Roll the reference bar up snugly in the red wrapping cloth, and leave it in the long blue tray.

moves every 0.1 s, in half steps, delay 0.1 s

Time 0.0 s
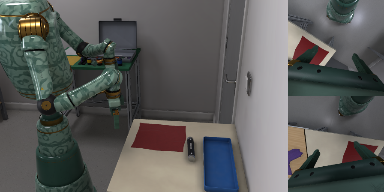C526 R462680553499600500477499597110e396646533 L449671636500600500477500597110e404635690

hold
B501499497
B505497490
B510495481
B516493472
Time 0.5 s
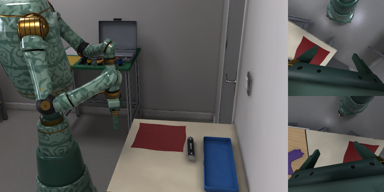C526 R462680551500600500479500598110e396646533 L451671634500600500479500598110e405635689

B520490464
B523488457
B526486450
B529484446
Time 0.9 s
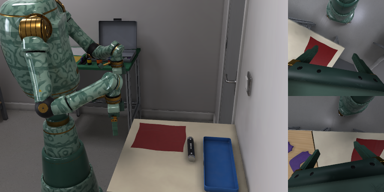C526 R464680538500600500490500600110e396646528 L462671622500600500491500600110e421635683

B530484444
R502500499 L502500499 B530484444
B529484445
B528485448
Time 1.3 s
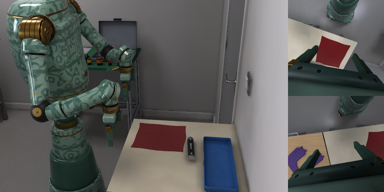C526 R463680518500600501507499600110e394646519 L475671602500600500507500600110e444635668

B525487453
B522488459
B518490467
B513493476
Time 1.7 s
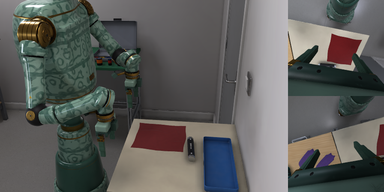C526 R460680502500600501520499598110e392646513 L483671583500600500520500598110e462635653

B508496485
hold
hold
R515490502482488501460 L506490500500506500460
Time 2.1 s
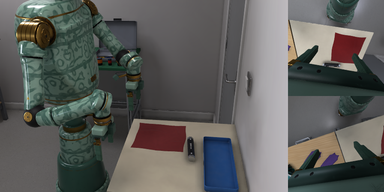C526 R459680498500600501524499597110e391646510 L485671578500600500524500597110e468635647

R534484502462474502460 L513480499500512500460e524480500
R545480502449464503460 L517476498500514500460e532474503
R549478504442460501460 L517476498500514500482e530474503
R556472506432454500460 L517472498500516500500e526474498
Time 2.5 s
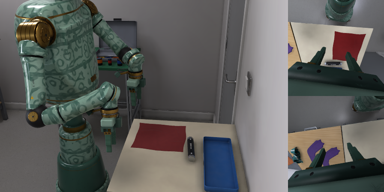C526 R466677499501596472504528596055e395644506 L487667578500600500532500595055e472631647

R562466509424450499481 L519468497500516500500e530470500
R565460512415448504500e552496507 L521466497500518500500e535464500
R563454513408450508500e535514541 L524464497500520500500e531466499
R556448514400452512500e520520549 L526462498499522501500e524468497
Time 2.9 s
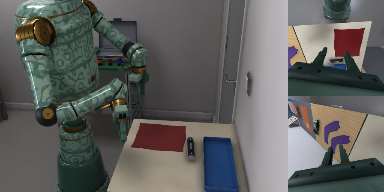C526 R479669500518565427472575560021e406641503 L491660577500600500544500590056e478625647

R547448516399456516500e512514535 L526462498499522501500e527466497
R540450518397462518500e510506517 L524462497500522500500e530458497
R537452517396464516500 L526462496500522500500
R536452519395468515500 L527462494500522500500
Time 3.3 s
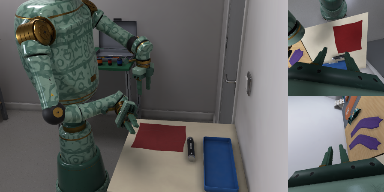C526 R489658503540504409455588484021e410644511 L497652577500600500558500582056e484617647

R535454517393472516500 L526460496500522500500
R532454517392476512500 L524460497500522500500
R530456516392476509500 L524462497500522500500e520460495
R530456516391478505500 L526462496500522500500
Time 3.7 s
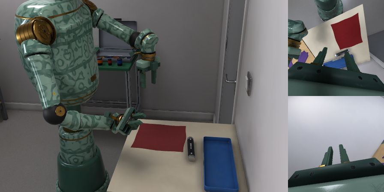C526 R497648508559446440458543420021e411642508 L502644576500600500571501571056e488611645

R529456514391482502500 L527462497500522500500
R529458514391484496500 L524462497500522500500e513466494
R529458514390484492500 L524460497500522500500e516458497
R529456514390482486500 L526460498500522500500
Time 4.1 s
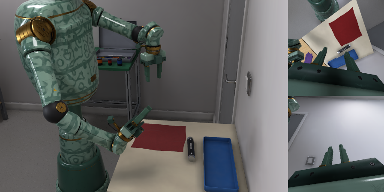C526 R503639512562422504470471409021e416634498 L508636575500600500581500558056e491603644

R531456513391482481500 L527462497500522500500
R533454513394482475500 L527462497500522500500e508466490
R533452513395480471500 L524462497499522499500e510460493
R532450514397478467500 L524462497499522499500
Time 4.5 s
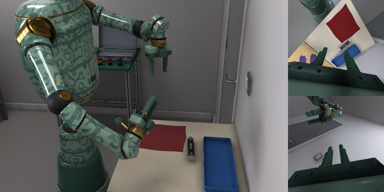C526 R510630515546443568470418452021e426620488 L514628575500600500590500544056e494595642

R531450513397474464500 L526462498500522500500
R532448511398472463500 L526460498500522500500
R532448511400468461500 L524460497500522500500e503462492
R529450514401464463500 L524462497499522499500
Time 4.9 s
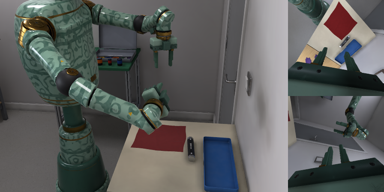C526 R517620518521499598449414510021e438599483 L519620574499600500596501528056e495588639

R529452514401462463500 L526464498499522499500
R528452513403458464500e548376535 L526466498500520500500
R526452508404456468500e546378550 L524470500501520499500e497474481
R524456505408456473500e538390560 L523472498500520497500e497468484
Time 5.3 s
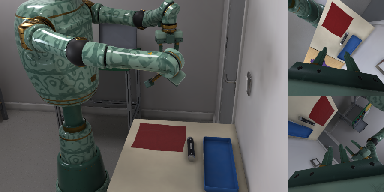C526 R523610520502562578422452540021e449574487 L525613573499600500599501513056e495581636

R522460504413456476500 L523476498499518499500e498474483
R518464505424460482500 L521480497499516499500e495482483
R515468505431464487500 L521484497499516499500
R511474506441468491500 L520488495500516500500
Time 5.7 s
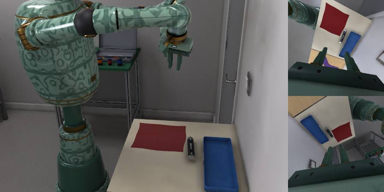C526 R528602520499596529406489531021e455554500 L530608573500600500600500499056e494576632

R510478508451474493500 L519490497500514500500
R505488506470484497500
hold
hold
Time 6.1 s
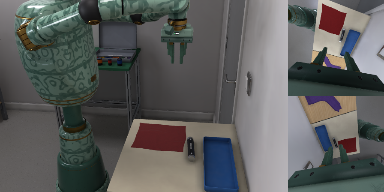C526 R530598521500600500401500517021e458545509 L533607572499600500600501492056e492573628

hold
hold
hold
hold
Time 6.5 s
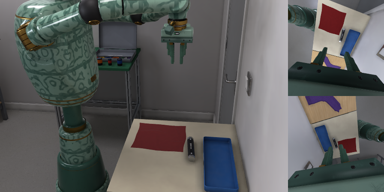C526 R530598521500600500401500517021e458545509 L533607572500600500600500492056e492574628

hold
R497500500
hold
R499498501
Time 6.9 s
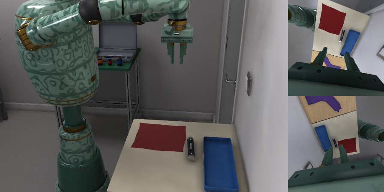C526 R529599521500600500401500517021e458546509 L533607572500600500600500492056e492574628

hold
R499502501 L499500501
R499508501e500508497 L499508499e500506500
R499520501e500520497 L499520499e501516501
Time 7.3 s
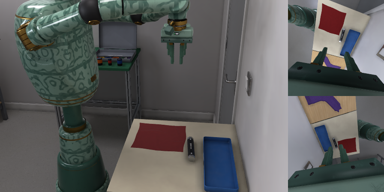C526 R529599521500600500401500517021e458546509 L533607572500600500600500492056e492574628

R500530500e501532499 L500530500e504526504
R499538499e502540496 L500538503e505534506
R500546500e502544493 L499546501e505542506
R499550501e502544493 L499550501e505544506
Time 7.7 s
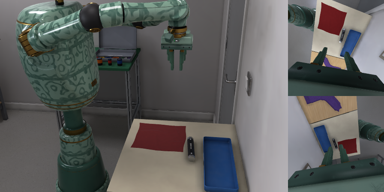C526 R529606521500600500401500517021e458552508 L533615572500600500600500492056e493579629

R499548501e502544493 L499548499e506542503
R497542500e502544493 L500542500e506540503
R500540500e502544496 L499540501e507540505
R500544500e503546494 L499544501e507544505
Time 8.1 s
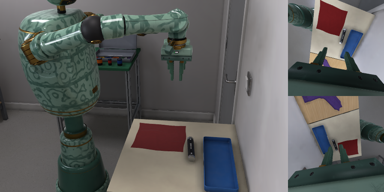C526 R529616521500600500401500517021e458561507 L533625572500600500600500492056e494588630

R499544501e503544494 L500542500e507542505
R497544500e502542493 L500542500e507540505
R499542499e503544494 L497544500e508542506
R500546500e503548492 L499548501e508546506
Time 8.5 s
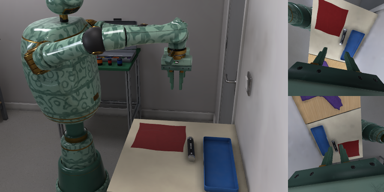C526 R529626521500600500401500517021e458571505 L533634572500600500600500492056e496597631

R499544501e503544492 L500544500e510540505
R499542501e503542492 L500540500e510538505
R499544501e503544492 L499542501e511542506
R499542501e503544492 L499544501e511542506
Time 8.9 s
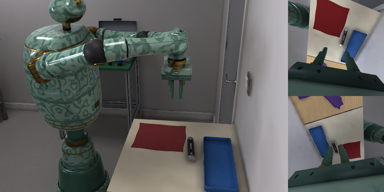C526 R530636521500600500401500517021e459580504 L533644572500600500600500492056e498606633

R500542500e503544492 L497544500e511540506
R499542499e505542490 L499542501e511538506
R497540500e505540490 L499538501e511534506
R497536503e503538492 L499536501e511532506
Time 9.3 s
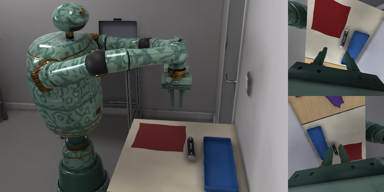C526 R530645521500600500401500517021e460589501 L533653572500600500600500492056e501615634

R499536501e505540490 L497538500e511532506
R499534501e503538489 L499534501e511528506
R497526500e503532492 L499526501e511520506
R497514500e500524494 L499514501e510510505
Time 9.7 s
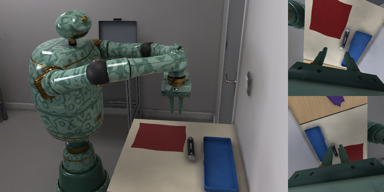C526 R530653521500600500401500517021e460598499 L533661572500600500600500492056e503622636

L497504500e504500502
R499498501 L497496500
hold
hold
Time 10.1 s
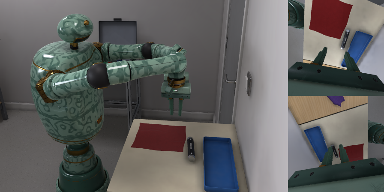C526 R529654522500600500401500517021e460600498 L533662572500600500600500492056e504622637

hold
R500502500 L500502500
R499506499 L500508500
R497516500e503520494 L499518501e504512502
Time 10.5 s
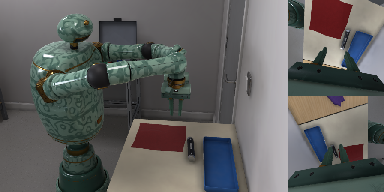C526 R529654522500600500401500517021e460600498 L533662572500600500600500492056e504623637

R500528500e506534492 L500528500e508522503
R501540501e508542490 L501538499e513530505
R503546500e506546489 L503544500e514538506
R500554500e508550488 L499554501e515544508
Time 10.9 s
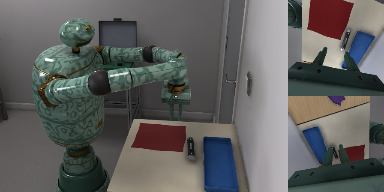C526 R530661521500600500401500517021e461606497 L534669572500600500600500492056e506627638

R499550501501500501500e508548488 L497550500e514542506
R497542500e506542489 L499542501501500501500e514536504
R500542500e508542488 L500540500e514536504
R500544500e508546488 L500544500e515540505
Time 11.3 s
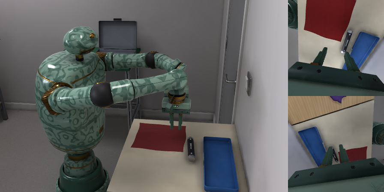C526 R530672521499600501401499517021e463616494 L534680572499600500600501492056e509636639

R500544500e506546486 L500544500e517540506
R497544500e508546485 L499544501e517540506
R499540501e509546486 L497540500e517538506
R499540501e509546486 L500540500e517538506
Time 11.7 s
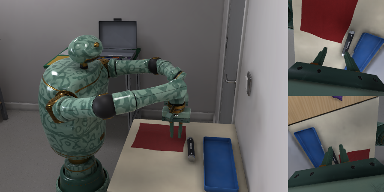C526 R530681521499600501401499517021e464626491 L534689572499600500600501492056e512644640

R499544501e509548486 L500542500e518540505
R500548500e511550485 L499548501e518542505
R500542500e509546486 L497544500e517538506
R497538500e509544486 L499538501e515534505
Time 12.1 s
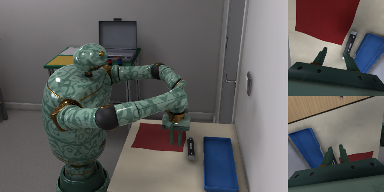C526 R530691521499600501401499517021e466636487 L534699572499600500600501492056e516653642

R497534500e508540488 L499534501e515530505
R499538501e511542488 L499538501e517532504
R499540501e509546486 L500540500e517534504
R499538501e509546486 L499538499e517532504
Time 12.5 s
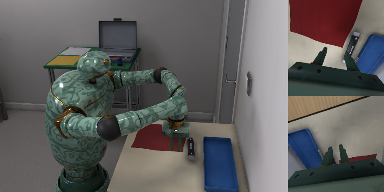C526 R530699521499600501401499517021e467645484 L534707572499600500600501492056e519660643

R497540500e511548485 L497538500e518532505
R497538500e511550485 L496538501e518532505
R497530500e509546486 L499532501e515526505
R496520501499500499500e508534490 L499520501e513516505
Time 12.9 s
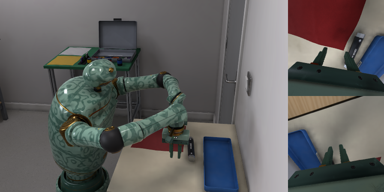C526 R530708521499600501401499517021e469656481 L533716572499600500600501492056e523667643

Re505520493 L496508501499500499500e507506502
L494500500e501498501
Le499496499
hold
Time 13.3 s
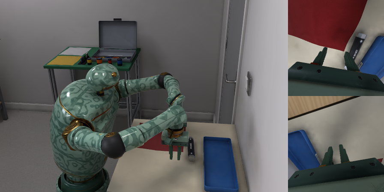C526 R529709521500600500401500517021e470661479 L533717572500600500600500492056e525668644

R500502500
hold
L510500499
L531500493
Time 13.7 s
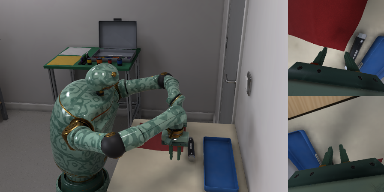C526 R529709521500600500401500517021e470661479 L533717572500600500600500492056e525668644

L553502487
L567504482501502499500
R499500501 L570502482
L563500483
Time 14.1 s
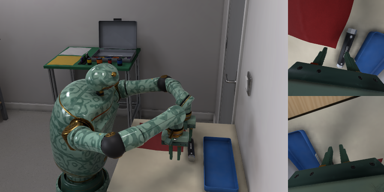C526 R529709521500600500401500517021e470661479 L545718569500600501600501491056e524671639

L546500488
L522500494499500499500
hold
hold
